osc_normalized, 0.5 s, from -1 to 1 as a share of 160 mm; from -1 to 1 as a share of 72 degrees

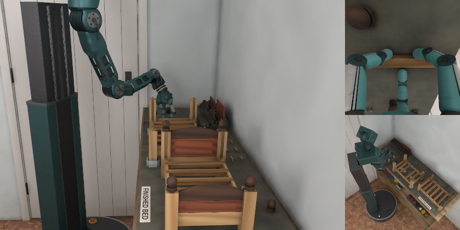R 305 358 35, 0 0 -100, -99 14 0, 45, tips 0 -30 153, 27 16 153, -27 16 153. Base. Camera 863 -1206 580, -30 91 -30, 95 32 2

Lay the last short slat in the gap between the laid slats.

[-0.001, 0.001, -0.042, 0.000, 0.000, 0.000, 0.74, 0.000, 0.049, 0.000, -0.032, -0.017, 0.000, 0.034, -0.018, 0.000, 0.000, 0.000, 0.000]
